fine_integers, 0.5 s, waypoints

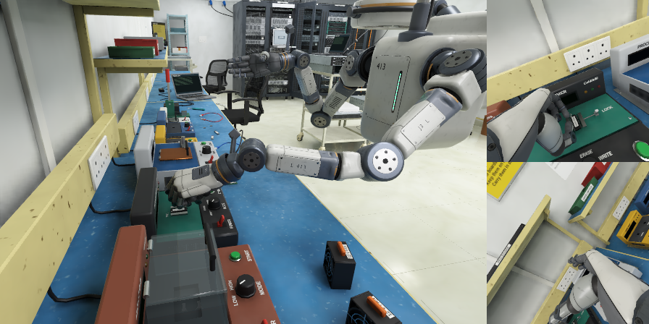R 436 -246 378, 71 71 -1, 70 -70 -15, 96, tips 15 -12 123, 21 106 124, 4 106 125, -13 107 122, -28 104 102. L 664 70 68, 25 -35 -90, -96 -1 -26, 1, tips 17 -34 107, 18 -57 108, 6 -43 74, -10 -40 66, -21 -39 60. Camera 672 702 428, -22 -90 -38, -97 23 2
43642,-24565,37756,-17770,-5873,-16513,9600,1492,-1201,12307,2112,10563,12425,394,10631,12533,-1256,10666,12163,-2816,10434,10224,66431,6990,6822,20834,-21670,6679,113,1739,-3382,10660,1847,-5651,10807,639,-4340,7394,-1003,-4033,6580,-2134,-3875,5962

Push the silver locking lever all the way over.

43642,-24552,37757,-17771,-5875,-16514,9600,1492,-1200,12307,2112,10562,12425,393,10631,12533,-1256,10666,12164,-2816,10434,10224,66298,7217,6938,20829,-21689,6735,0,1746,-3999,10673,1949,-5147,10807,631,-4357,7384,-1005,-4034,6590,-2139,-3906,5980
